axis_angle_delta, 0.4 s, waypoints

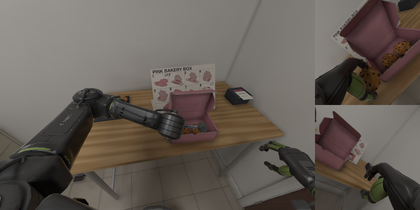R 412 -315 986, 52 13 -85, 82 22 53, 35, tips 15 22 124, 24 72 125, 7 71 125, -10 40 67, -21 39 60. L 424 68 977, 5 6 -100, -97 -24 -6, 77, tips 15 -2 125, 24 -94 125, 6 -94 125, -10 -43 56, -22 -42 51. Base. Head 17 42. Camera 102 23 1429, 71 22 -67, 29 -96 0

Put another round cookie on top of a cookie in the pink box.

right position: 0.0 0.1 0.0; rotation: 0.40 -0.18 0.90 0.3; gripper: 3.5; thumb: 0.0 -0.1 0.1; index: 0.0 0.0 0.0; middle: 0.0 0.0 -0.1; ring: 0.0 0.0 0.0; little: 0.1 0.0 0.0
left position: 6.2 -6.5 0.0; rotation: 0.01 -0.07 -1.00 11.5; gripper: 6.2; thumb: 0.0 -0.8 0.0; index: 0.0 0.4 0.0; middle: 0.0 0.4 0.0; ring: 0.0 0.0 0.0; little: 0.1 0.1 0.1
base: 0.0 0.0 0.0
